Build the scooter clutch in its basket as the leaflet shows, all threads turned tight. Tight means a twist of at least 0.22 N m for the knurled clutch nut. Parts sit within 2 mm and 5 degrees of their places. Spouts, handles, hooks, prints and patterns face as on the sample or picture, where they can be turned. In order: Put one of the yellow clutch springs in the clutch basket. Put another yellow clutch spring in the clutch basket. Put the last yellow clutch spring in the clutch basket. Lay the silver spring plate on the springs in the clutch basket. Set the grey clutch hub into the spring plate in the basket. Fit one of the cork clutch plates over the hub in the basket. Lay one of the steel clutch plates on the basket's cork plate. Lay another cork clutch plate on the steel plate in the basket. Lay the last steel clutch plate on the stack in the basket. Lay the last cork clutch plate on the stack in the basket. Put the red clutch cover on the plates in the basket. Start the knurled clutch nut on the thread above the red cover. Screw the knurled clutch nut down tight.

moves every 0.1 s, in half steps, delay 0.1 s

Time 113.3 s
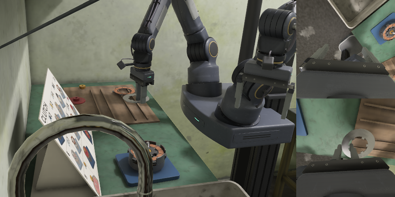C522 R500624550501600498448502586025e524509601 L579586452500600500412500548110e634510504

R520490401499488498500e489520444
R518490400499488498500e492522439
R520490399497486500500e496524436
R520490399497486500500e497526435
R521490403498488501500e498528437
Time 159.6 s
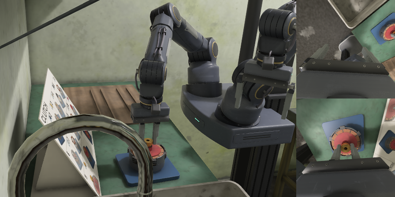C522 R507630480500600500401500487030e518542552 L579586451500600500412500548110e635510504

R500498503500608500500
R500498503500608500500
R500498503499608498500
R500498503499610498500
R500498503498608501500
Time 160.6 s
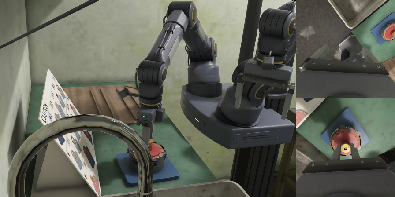C522 R506631480500600500537500593030e532537546 L579586451500600500412500548110e635510504

R501498502498608501500
R501498502498608501500
R501498502498610501500
R501498502500600500511e520504490
R501498502500564500500
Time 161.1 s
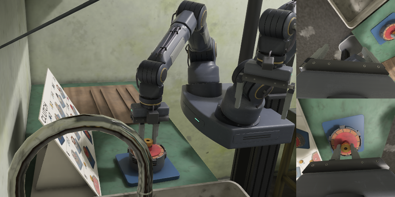C522 R507631480500600500599500515030e540537542 L579586451500600500412500548110e635510504

R501498502498524501500
hold
R501498502500492500500
R501500502500452500500
R501500502500412500500
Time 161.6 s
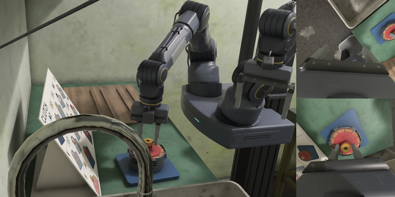C522 R507630480500600500599500488041e541537542 L579586451500600500412500548110e635510504

R500498503500394500500
R500498503500390500500
R501498502500392500500
R501498502498390501500
R501498502498390501500
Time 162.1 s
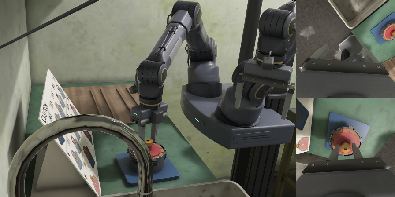C522 R506631480500600500567500574041e534537545 L579586451500600500412500548110e635510504

R501498502501392502500
R501498502501392502500
R501498502500392500500
R501498504500392500500
R502500503500394500500
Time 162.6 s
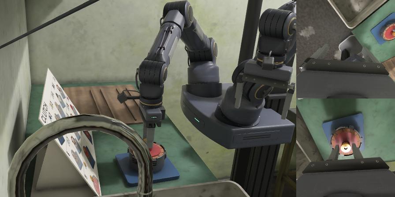C522 R506630480500600500469500595041e527538548 L579586451500600500412500548110e635510504

R501500502500392500500
R501498502500390500500
R501498502500390500500
R502500503501390502500
R502500503501392502500
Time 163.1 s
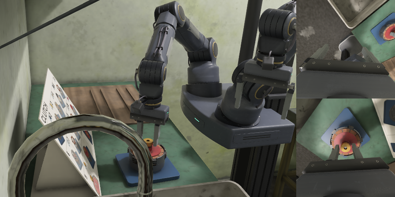C522 R506630480500600500403500522041e520540551 L579586451500600500412500548110e635510504

R501498502500392500500e474516512
R500498503500392500500
R500498503500390500500
R503498500500392500500
R501498502500390500500
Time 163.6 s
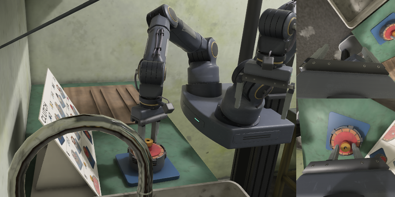C522 R506631480500600500431500427041e514544553 L579586451500600500412500548110e635510504

R502498503500392500500
R502498503498392501500
R502500503500394500500
R501500502500394500500
R501498502500390500500
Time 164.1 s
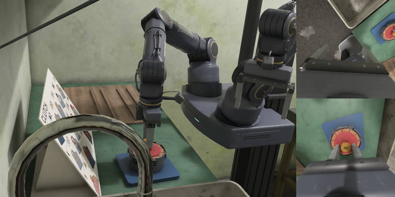C522 R507630480500600500528500404041e510548555 L579586452500600500412500548110e635510504

R501498502500398500500e484520505
R501498502500438500500
hold
hold
R501498502498500501460
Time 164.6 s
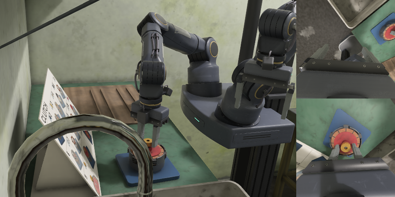C522 R506631480500600500583500445041e507552556 L579586451500600500412500548110e635510504

hold
hold
hold
hold
hold
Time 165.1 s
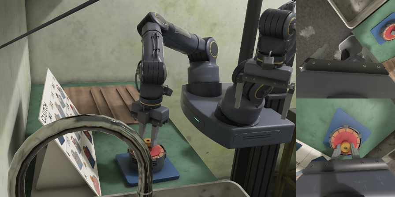C522 R507631480500600500583500445030e507551556 L579586451500600500412500548110e635510504

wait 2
R501498504500546500500
R501500504500592500500
R502500503499610498500
R502500503499610498500
R502500503499608498500
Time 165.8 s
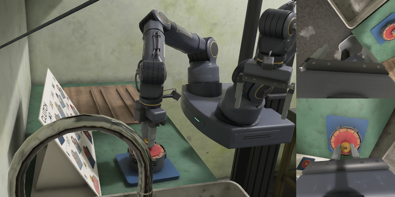C522 R506631480500600500542500409030e509549555 L579586451500600500412500548110e635510504

R501500502499610498500
R501500502500610500500
R501500502500608500500e514492495
R501500502498608501500
R501500502498608501500
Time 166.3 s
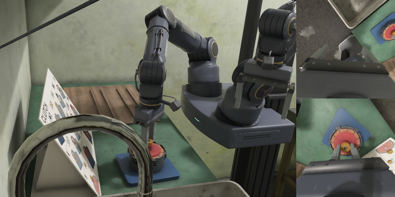C522 R506631480500600500442500418030e513545553 L579587452500600500412500548110e634510504

R501500502498610501500
R501500502498608501500
R501500502498610501500
R501500502498610501500
R501500502498610501500
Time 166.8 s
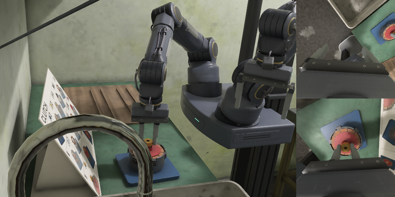C522 R507631480500600500400500508030e519541551 L579586451500600500412500548110e635510504

R501498502498608501500
R501498502498610501500
R500498500500608500500
R498498501500608500500
R500498503498608501500
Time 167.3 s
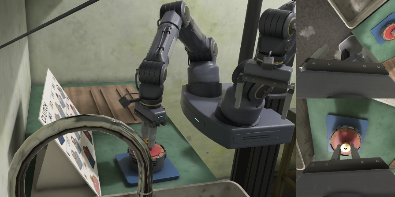C522 R507631480500600500456500590030e526538548 L579586451500600500412500548110e635510504

R500498503498608501500
R500498503500610500500
R500498503500610500500
R500498503500610500500e522500489
R500498503500610500500
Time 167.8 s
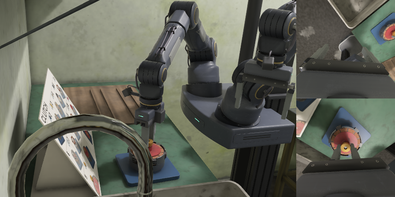C522 R507631480500600500555500583030e533537545 L579586451500600500412500548110e635510504

R500498503500608500500
R500498503500610500500
R500498503500600500511
R501498502500566500500
hold
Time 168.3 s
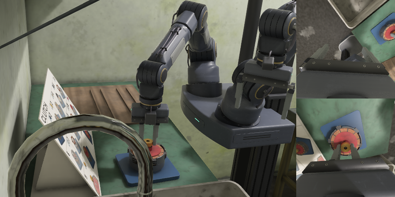C522 R507631480500600499600500497030e540537542 L579586451500600500412500548110e635510504

hold
R502500503500492500500
R502500503501454502500
R500498503501412502500
R500498503500396500500
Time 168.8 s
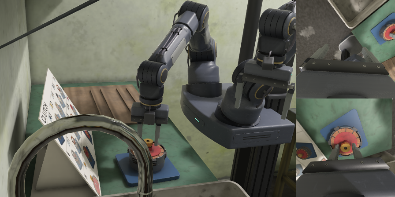C522 R507631480500600500600500502041e540537542 L579586451500600500412500548110e635510504

R501498502500392500500
R501498502500390500500
R501498502500390500500
R501498502500390500500
R501498502500392500500
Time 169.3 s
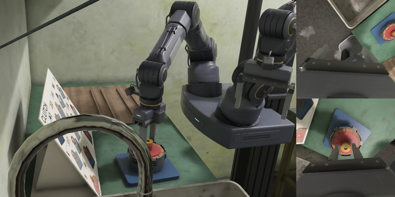C522 R506631480500600500550500586041e533537545 L579586451500600500412500548110e635510504

R500498503500390500500
R502498503500392500500
R502498503500392500500
R502500503500390500500
R501500502500390500500
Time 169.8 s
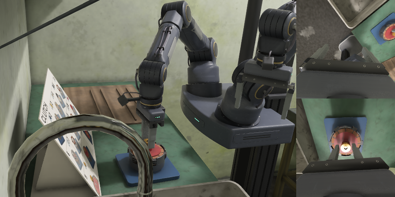C522 R507631480500600500451500587041e526538549 L579586451500600500412500548110e635510504

R500500503501390502500e471514511
R501498502498392501500
R502498503500392500500
R501498504500392500500
R501498502500392500500
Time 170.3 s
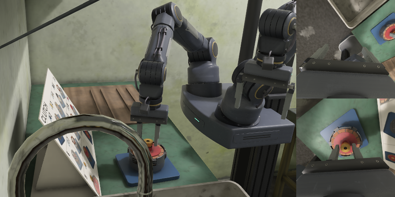C522 R507631480500600500400500501041e518542552 L579586451500600500412500548110e635510504

R501498502500390500500
R501498502500390500500
R501500502498392501500
R502500503498392501500
R502498503500392500500
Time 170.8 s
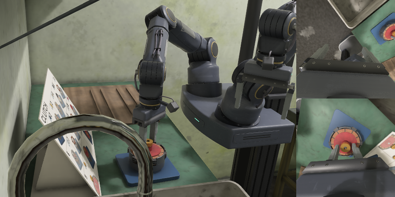C522 R506631480500600500449500414041e513545554 L579586451500600500412500548110e635510504

R501498502500390500500
R501498502500390500500
R502498503500392500500
R501498502498394501500e482520506
R501498502498400501500
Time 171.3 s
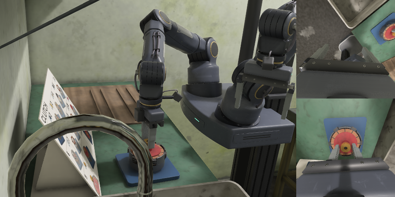C522 R507631480500600500548500412041e509549555 L579586451500600500412500548110e635510504

R500500503500436500500
hold
hold
R502498503500500500460
hold
R501498502
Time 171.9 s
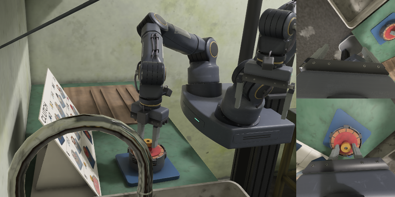C522 R506631480500600500583500445041e506552556 L579586451500600500412500548110e635510504

hold
hold
hold
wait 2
R500498503498546501500
R500498503498594501500
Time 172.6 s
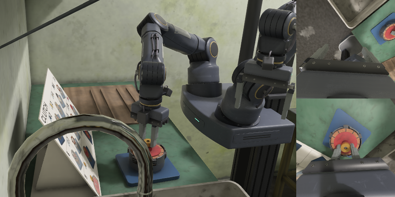C522 R507631480500600500583500445030e507552556 L579586451500600500412500548110e635510504

R501498502500610500500
R501498502500608500500
R501498502500608500500
R501498502500608500500
R501498502500608500500
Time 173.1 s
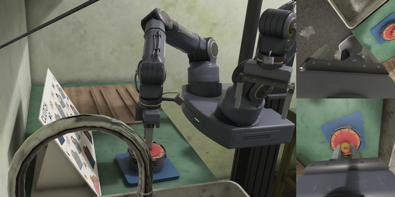C522 R507631480500600500502500400030e511547554 L579586452500600500412500548110e635510504

R501498502500612500500e514490495
R501498502500610500500
R501498502500608500500
R501498502500610500500
R501498502500608500500
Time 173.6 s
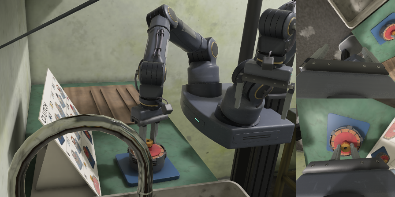C522 R507631480500600500414500448030e515544553 L579586451500600500412500548110e635510504

R501498502500610500500
R501498502500608500500
R501498502500608500500
R501498502500610500500
R501498502500608500500
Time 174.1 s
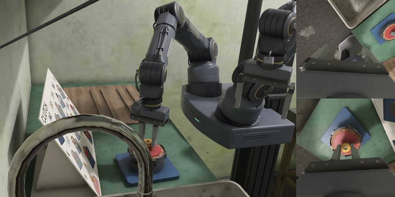C522 R507631480500600500412500548030e522540550 L579586451500600500412500548110e635510504

R501498502500610500500
R501498502499608498500
R501498502498610501500
R501498502498610501500
R501498502498610501500
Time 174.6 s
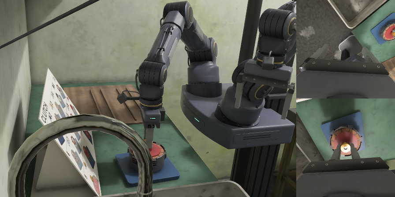C522 R507631480500600500496500600030e529538547 L579586451500600500412500548110e635510504

R501498502498608501500
R501498502498608501500
R501498502498610501500e521498492
R501498502498608501500
R501498502498610501500
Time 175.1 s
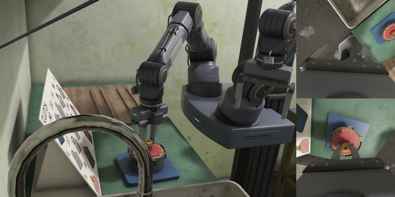C522 R507631480500600501584500554030e536537544 L579586451500600500412500548110e635510504

R501498502498602501511
R501498502498562501500
R501498502498520501500
hold
R500498503500492500500
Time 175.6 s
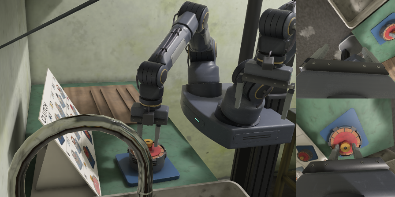C522 R507631480500600500599500487041e540538542 L579586451500600500412500548110e635510504

R500498503500456500500
R500498503500416500500
R501498502498396501500
R501498502498394501500
R501498504501396502500
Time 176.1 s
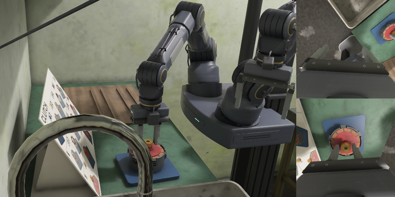C522 R507631480500600500592500540041e537537544 L579586451500600500412500548110e635510504

R501498504501394502500
R501498502500394500500
R501498502500394500500
R500500503500396500500
R501500502500394500500
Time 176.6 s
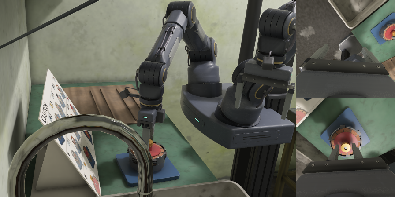C522 R506631480500600500517500599041e530537547 L579586451500600500412500548110e635510504

R501498502500396500500
R502498503500396500500
R502498503500396500500
R500498503501394502500
R501500502501394502500
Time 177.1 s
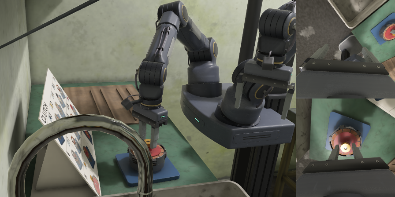C522 R507631480500600500426500567041e523539550 L579586451500600500412500548110e635510504

R501500502500396500500
R502498503500394500500
R501498504500394500500
R501498502500394500500e474518509
R501498502500394500500
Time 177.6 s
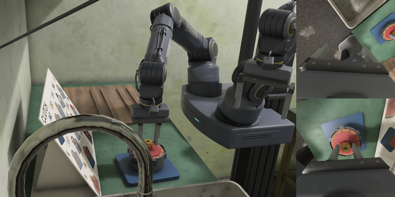C522 R507631480500600500404500472041e517542552 L579586451500600500412500548110e635510504

R501500502500396500500
R501500502500394500500
R500498503500394500500
R502498503498402501500
R502498503498440501500
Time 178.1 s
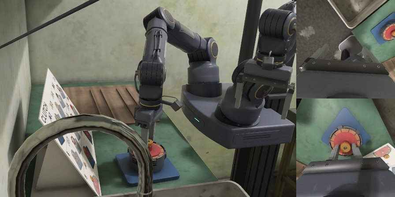C522 R506631480500600500472500404041e511547554 L579586451500600500412500548110e635510504

R501498502500478500500
hold
R501498502500500500460
R502498503
hold
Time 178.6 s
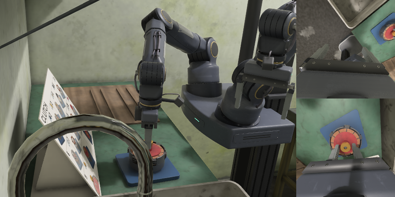C522 R506631480500600500499500400041e510548554 L579586451500600500412500548110e635510504

hold
hold
hold
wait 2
R501498502500544500500
R501498502500586500500
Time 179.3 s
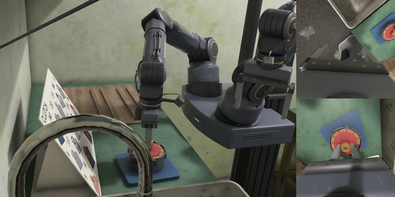C522 R507631480500600500499500400030e510548554 L579586451500600500412500548110e635510504

R501498502500596500500
R501498502500600500500
R501498502500602500500e514490495
R501498502500598500500
R501498502500598500500
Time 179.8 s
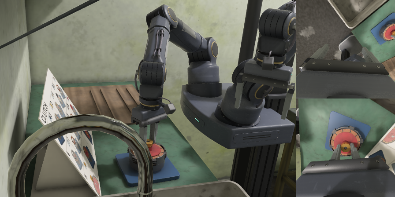C522 R507631480500600500421500438030e515544553 L579586451500600500412500548110e634510504

R501500502500602500500
R501500502500602500500
R501498502500600500500
R501498502500600500500
R501498502500602500500
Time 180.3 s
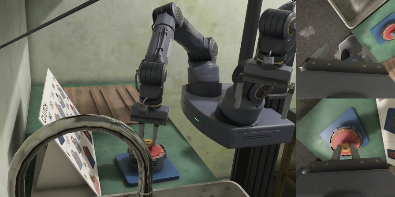C522 R507631480500600500404500527030e520541551 L579586452500600500412500548110e634510504

R501498502500602500500
R501498502498600501500
R501498502498600501500
R502498503499602498500
R501498502499604498500
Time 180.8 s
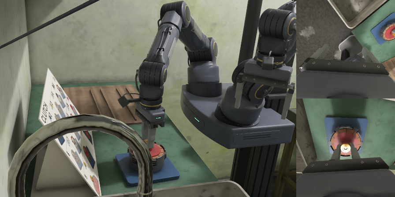C522 R506631480500600500465500594030e526538548 L579586451500600500412500548110e634510504

R501498502500602500500
R501498502500604500500
R501498502500598500500
R501498502500566500500
hold
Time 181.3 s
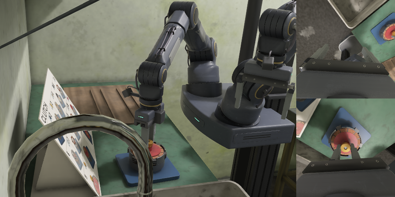C522 R507631480500600500553500585031e533537545 L579586451500600500412500548110e635510504

hold
hold
R500498503498504501515
Re495500504
hold
hold
